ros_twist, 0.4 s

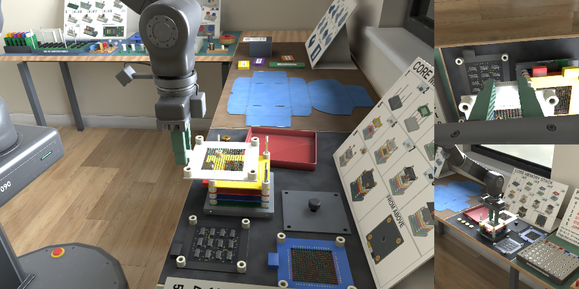R 568 -16 912, 0 1 -100, -15 99 1, 27. Base. Camera 789 -516 1241, -26 83 -50, 96 27 -4

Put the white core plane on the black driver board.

twist: {linear: {x: -0.013, y: -0.129, z: -0.156}, angular: {x: -0.01, y: 0.00, z: -0.02}}
gripper: {position: 0.000}
cmd_vel: {linear: {x: 0.000, y: 0.000}, angular: {z: 0.000}}
